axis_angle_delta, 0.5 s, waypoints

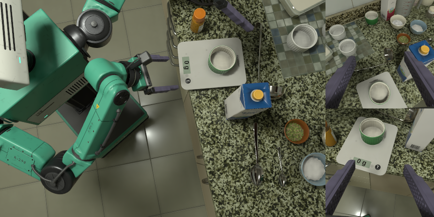R 290 281 189, 31 67 -67, 91 -41 0, 80. L 344 487 373, 71 36 -61, 52 -85 10, 80. Camera 453 115 974, -12 10 -99, 67 74 -1

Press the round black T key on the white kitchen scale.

done
